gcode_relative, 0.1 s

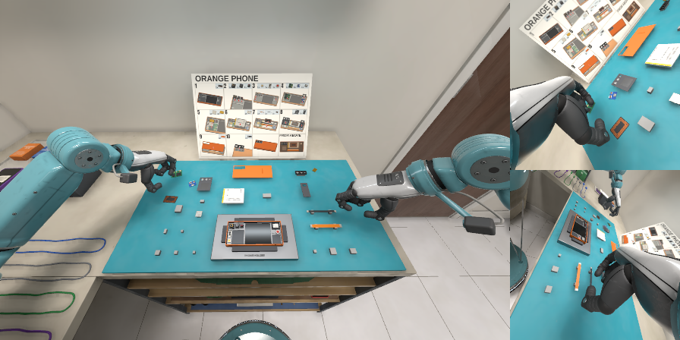R 385 -241 96, 0 0 -100, 41 91 0, 14, tips 18 27 106, 18 67 108, 6 43 74. L 509 267 65, -3 -5 -100, -95 32 1, 21, tips 17 -22 107, 16 -72 108, 6 -43 74. Base. Head 0 46. Camera 167 0 467, 70 0 -72, 0 -100 0

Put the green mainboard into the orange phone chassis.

T1 G91 G1 X0.0 Y0.0 Z0.0 A-0.1 B-0.1 C0.0 S14.0
T2 G91 G1 X10.7 Y1.7 Z-2.7 A-0.3 B0.1 C3.8 S21.1
